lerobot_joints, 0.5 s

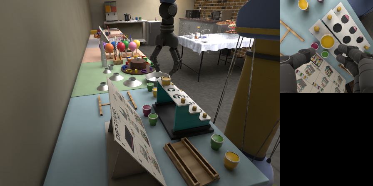R joints 101 53 -118 124 -70 -6 52, 595 -305 269, 0 0 -100, -28 96 0, 55, tips 0 -39 177, 15 38 178, -15 38 178. Torso joints 879. Base. Camera 1178 184 543, -57 -67 -47, -75 66 -3
{"j1.pos": 101.2, "j2.pos": 53.4, "j3.pos": -118.5, "j4.pos": 124.4, "j5.pos": -70.2, "j6.pos": -5.5, "j7.pos": 52.0, "grip.pos": 36, "thumb_x.pos": 0.0, "thumb_y.pos": -39.4, "thumb_z.pos": 176.9, "index_x.pos": 15.2, "index_y.pos": 38.2, "index_z.pos": 178.4, "middle_x.pos": -15.2, "middle_y.pos": 38.1, "middle_z.pos": 178.1, "t1.pos": 879.4, "forward.pos": 0.0, "left.pos": 0.0, "turn_left.pos": 0.0}

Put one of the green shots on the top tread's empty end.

{"j1.pos": 101.0, "j2.pos": 51.2, "j3.pos": -119.2, "j4.pos": 121.2, "j5.pos": -69.0, "j6.pos": -4.8, "j7.pos": 29.6, "grip.pos": 36, "thumb_x.pos": 0.0, "thumb_y.pos": -39.3, "thumb_z.pos": 176.9, "index_x.pos": 15.2, "index_y.pos": 38.5, "index_z.pos": 178.4, "middle_x.pos": -15.2, "middle_y.pos": 38.9, "middle_z.pos": 178.1, "t1.pos": 881.3, "forward.pos": 0.0, "left.pos": 0.0, "turn_left.pos": 0.0}
